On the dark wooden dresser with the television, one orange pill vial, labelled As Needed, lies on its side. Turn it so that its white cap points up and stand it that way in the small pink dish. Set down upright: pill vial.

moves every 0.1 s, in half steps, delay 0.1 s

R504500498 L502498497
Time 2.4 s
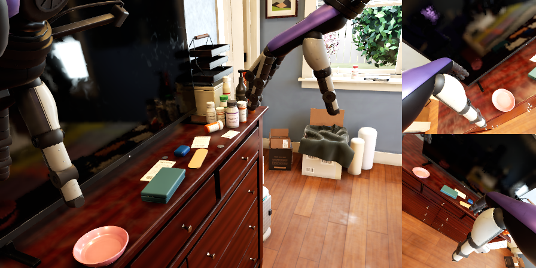C522 R554560442500600500411500546168t526481716i537682718m507683719r478684713l451681680e705500397 L426560361499600500589500454168t526519716i537318718m507317719r478316713l451319680e424511230

Ri499500500m500497500
Ri496500500m500466497r500482502l500496502
Ri493500499m501423474r501428488l503461511
Ri491500499m503406433r503397448l510407492
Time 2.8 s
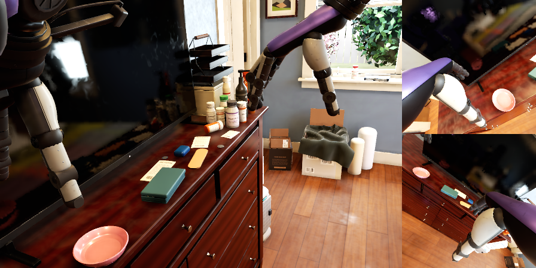C522 R554560442500600500411500546164t526482716i534682718m507661718r478672714l451677682e705500397 L426560361500600500589500454168t526519716i537318718m507317719r478316713l451319680e424511230

Rm503432425r504413407l513394444
Rm503472447r504460420l509432421
Rl502481438
R503498499m501498489l500501476
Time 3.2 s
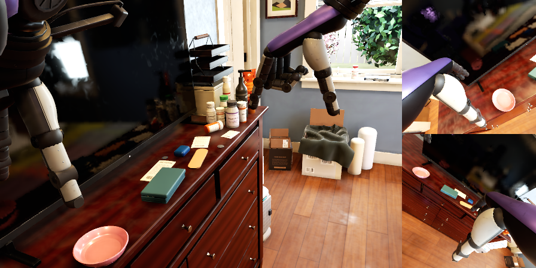C522 R554560442500600500411500546122t526481716i527682717m510577639r482570622l463565622e705500397 L426560361500600500589500454168t526519716i537318718m507317719r478316713l451319680e424511230

Rm500500492r500500497l500503492
R502498501t500502501i500491502r500501497l501502494 L503498499
R493502515503504499500t500510501i500482502
R481508535505508496500t500513502i500483502
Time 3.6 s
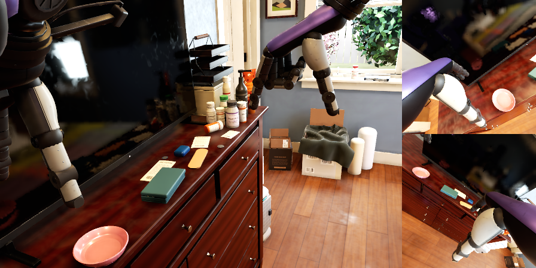C522 R553560442500600500411500546119t526482716i527677719m511576630r483570616l462569606e705500397 L426560361500600500589500454168t526519716i537318718m507317719r478316713l451319680e424511230

R467516555506510494500t500514501i500487500
R459520567509512494500t500508501i500489500
R454524575510516492500i500489500e403478593
R452524579511516493500t500504498i500488500e400524622
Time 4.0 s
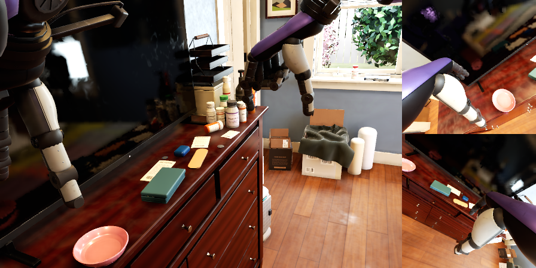C522 R546564455507600503416504554093t527498719i527657720m511576630r483571615l462569604e695493404 L426560361499600500589500454168t526519716i537318718m507317719r478316713l451319680e424511230

R453524577513514494500t500509499i500489500e407556626
R460522569514514497500t500510500i500489500e414562611
R466518559513512498500t500512500i500488500e416560596
R471514552511510497500t500512500i500488500e420550582
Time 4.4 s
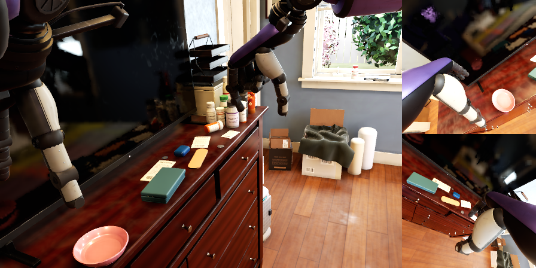C522 R536569472514599508423505564077t527507718i527643720m511576630r483571615l462569604e679501425 L426560361499600500589501454168t526519716i537318718m507317719r478316713l451319680e424511230

R474514547511508497500t500511500i500488500e423534565
R476516547511508497500t500511500i500488500e426504544
R475514545508508498500t500511500i500490500
R472512546508508498500t499511500i499495500
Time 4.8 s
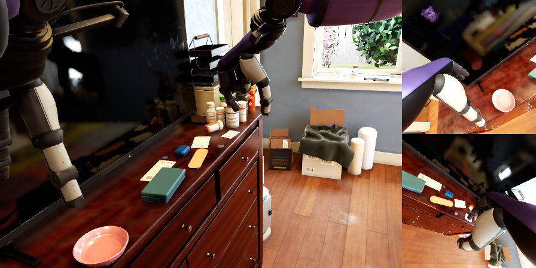C522 R530572483519597512429506570055t527521718i527627720m511576630r483571615l462569604e668507437 L426560361499600500589500454168t526519716i537318718m507317719r478316713l451319680e424511230

R471512548510510499500t499511500i499496500
R470516550510510499500t500511500
R468516553510508499500t500511500
R466516559512510500500t501505499i501494499m500500499r500500499
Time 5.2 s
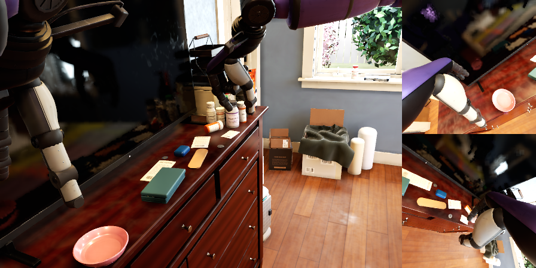C522 R524575494526596514435506575039t526535718i526623720m511576630r483571615l462569604e654497438 L426560361499600500589501454168t526519716i537318718m507317719r478316713l451319680e424511230

R464516560512512500500t500503500i500499500m500500501r500500501
R461520565513512498500t500502500m500500501
R457520570514512497500i499502500m500500501r500500501
R458520568514512497500t500502500
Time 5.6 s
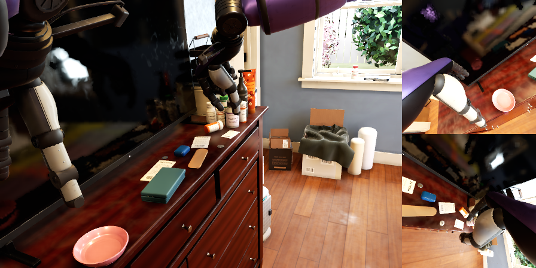C522 R515579508533593516443506582033t526540718i527622720m511576630r483570616l462569604e636488439 L426560361499600500589501454168t526519716i537318718m507317719r478316713l451319680e424511230

R461518565514510499500
R466516556514508499500
R474512547513506501500
R482506529511504502500
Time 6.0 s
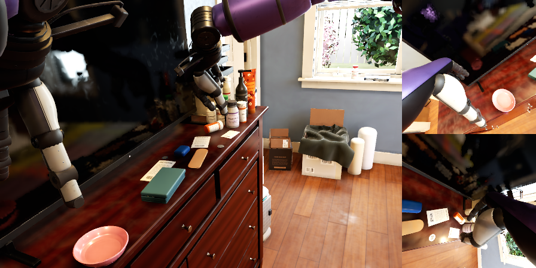C522 R507584522539590518451504587032t526541718i527622719m511576630r483570616l462569604e614484439 L426560361499600500589501454168t526519716i537318718m507317719r478316713l451319680e424511230

R494500510
R502496501
hold
hold
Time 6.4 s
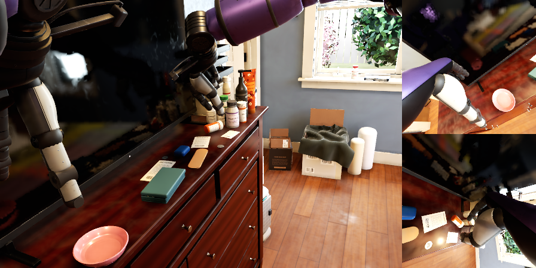C522 R505584525539590520452501588032t526541718i527622719m511576630r483570616l462569604e609484439 L426560361500600500589500454168t526519716i537318718m507317719r478316713l451319680e424511230

hold
hold
R507494497
hold
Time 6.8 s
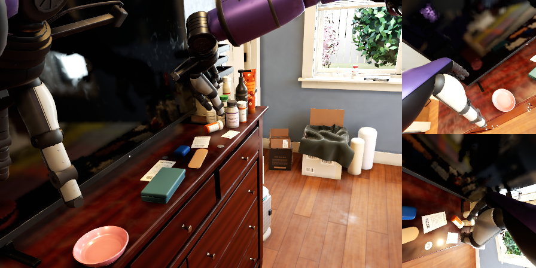C522 R505584525539590521452500588032t526541718i527622719m511576630r483570616l462569604e610484439 L426560361500600500589500454168t526519716i537318718m507317719r478316713l451319680e424511230

hold
hold
R502500501
R499512509500498500500
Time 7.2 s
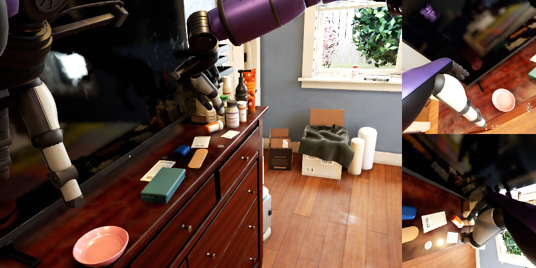C522 R505584525538590521452500588032t526541718i527622719m511576630r483570616l462569604e611484439 L426560361500600500589500454168t526519716i537318718m507317719r478316713l451319680e424511230

R495524520501494498500
R494538529502492497500
R492544533504492498500
R496546530504494500500
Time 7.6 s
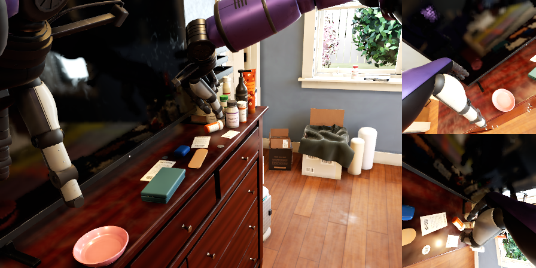C522 R504591530540589523449501586032t526541718i527622719m511576630r483570616l462569604e607487441 L426560361499600500589500454168t526519716i537318718m507317719r478316713l451319680e424511230

R502542524503494502500
R509538520503494502500
R512534514
R514528508
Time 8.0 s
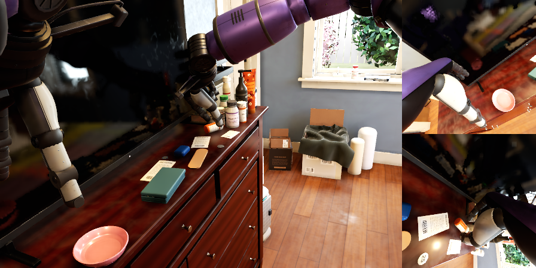C522 R504600536540588525446501584032t526541718i527622719m511576630r483570616l462569604e605491444 L426560361500600500589500454168t526519716i537318718m507317719r478316713l451319680e424511230

R513520506
hold
R505498499
hold
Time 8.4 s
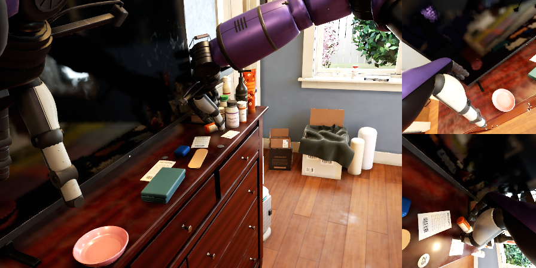C522 R505604537539588526445500584032t526541718i527622719m511576630r483570616l462569604e606494445 L426560361500600500589500454168t526519716i537318718m507317719r478316713l451319680e424511230

hold
R503498499
hold
Rt500509500i500492500
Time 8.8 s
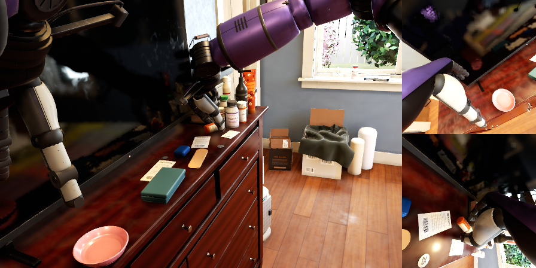C522 R505604537539588526445500584032t526541718i527622719m511576630r483570616l462569604e606494445 L426560361500600500589500454168t526519716i537318718m507317719r478316713l451319680e424511230

Rt500512500i500488500
Rt500512500i500488500
Rt500511500i501487500
Rt500499500i500498500
